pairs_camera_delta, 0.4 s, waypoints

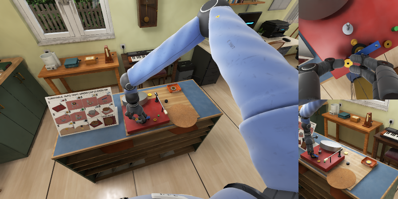R -89 148 873, 3 67 75, 96 19 -21, 12, tips 0 -21 158, 15 13 160, -15 14 160. Base. Head -7 46. Camera 1681, 0 -69 -72

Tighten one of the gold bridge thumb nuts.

position x=+0 y=+1 z=+0 rotation rx=+1.4 ry=+30.7 rz=+34.3 grip=-12 thumb thumb_x=+0 thumb_y=+11 thumb_z=-6 index index_x=+0 index_y=-11 index_z=-6 middle middle_x=+0 middle_y=-12 middle_z=-6 | base forward=+0 left=+0 turn_left=+0.0
